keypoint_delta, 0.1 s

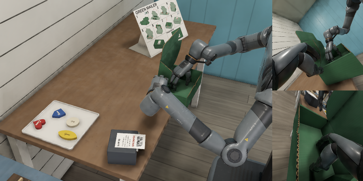R 238 883 1225, -1 100 0, -88 -1 -47, 68, tips 16 2 123, 27 87 125, 6 86 124, -16 89 121. L 129 785 1064, 17 72 67, -17 69 -70, 30, tips 17 -23 124, 25 -68 124, 6 -70 125, -15 -71 121. Base. Camera 1682, 0 60 80, 100 -1 0

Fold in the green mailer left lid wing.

R500513502499499497506501502t501503500i500501501m500502501r500500500 L530494523492503499490497506t500500500i500498500m500499500r500500500
